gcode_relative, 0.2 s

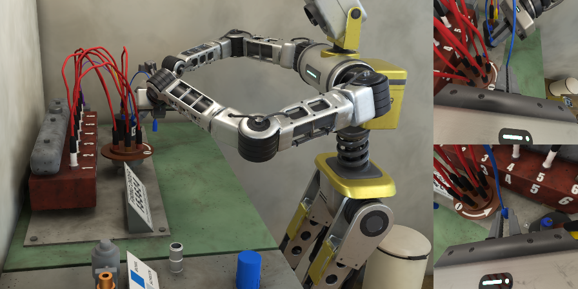R 590 -202 134, 58 41 -70, 65 -76 9, 12. L 532 -67 198, 6 -81 -58, -100 -7 0, 2. Base. Camera 571 1270 608, -15 -92 -35, -99 14 4

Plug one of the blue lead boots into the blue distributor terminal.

T1 G91 G1 X12.7 Y8.6 Z-6.9 A6.0 B-2.9 C-3.5 S0.3
T2 G91 G1 X5.2 Y-17.6 Z2.6 A-6.0 B-0.3 C0.2 S0.0
